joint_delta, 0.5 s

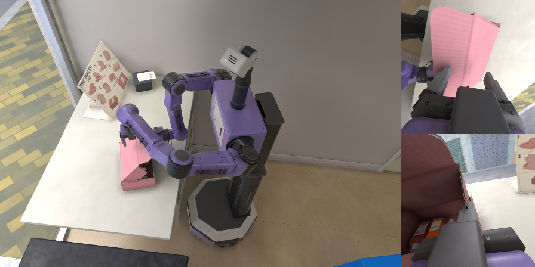R joints 118 -21 17 122 -7 112 -36, 509 -117 114, 99 -5 -10, -5 -100 -5, 2. L joints 107 11 79 75 75 106 -62, 532 -6 235, 0 0 -100, 100 1 0, 81. Torso joints 831. Base. Camera 409 857 1394, -14 -60 -79, -98 17 5

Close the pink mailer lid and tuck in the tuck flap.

R506513509501510478491498 L439473484437519507457500 B500500500
